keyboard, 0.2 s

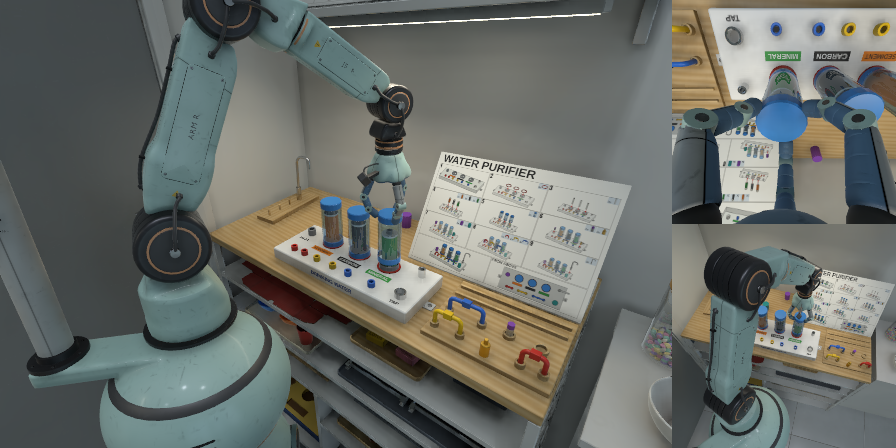R 102 401 777, 1 100 0, -32 0 95, 50, tips 0 -34 146, 26 15 145, -29 20 146. Base. Camera 591, -3 48 88, 100 5 0

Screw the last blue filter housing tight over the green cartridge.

> d1 f9 s2 x15
